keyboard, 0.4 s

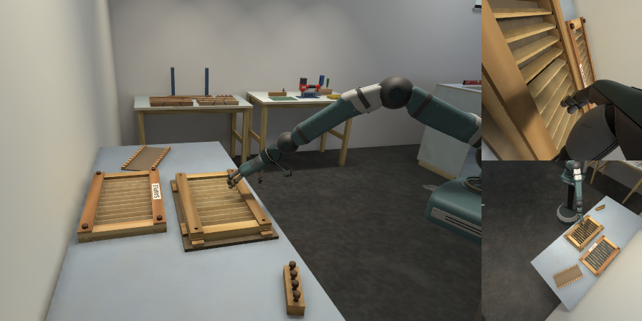R 42 531 1097, -14 85 50, -96 1 -29, 96, tips 15 -12 123, 24 106 124, 7 106 125. Base. Camera 617, 2 37 93, 100 -5 0

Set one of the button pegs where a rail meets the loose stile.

> d5 s21 k1 x23 thumb 0 17 1 index 0 -15 1 middle 1 -12 0
